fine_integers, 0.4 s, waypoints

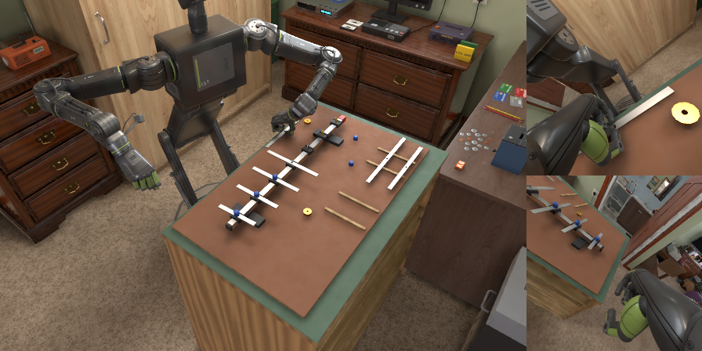R 350 -420 1013, 0 0 -100, 97 26 0, 15, tips 18 26 107, 17 68 107, 6 43 74, -10 40 66, -21 39 60. L 270 185 865, 0 0 -100, 97 26 0, 3, tips 18 -33 106, 19 -58 107, 6 -44 71, -10 -40 63, -21 -40 56. Base. Camera 1293 -662 1926, -58 42 -70, 60 80 -3
34981,-42029,101326,-19131,-24873,28,1492,1758,2573,10663,1742,6798,10748,620,4331,7401,-964,4031,6566,-2121,3893,5952,26956,18463,86486,-19164,-24883,-27,297,1751,-3315,10581,1851,-5831,10685,639,-4393,7083,-975,-4022,6293,-2098,-3968,5642,0,0,0

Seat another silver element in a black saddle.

35026,-41998,101329,-19125,-24866,30,1523,1749,2544,10722,1740,6800,10743,622,4339,7368,-973,3999,6495,-2069,3941,5965,27150,18519,87157,-19097,-24929,-36,0,1809,-3717,10417,1958,-5112,10467,639,-4398,6579,-972,-4027,5895,-2097,-4026,5290,1,-9,1
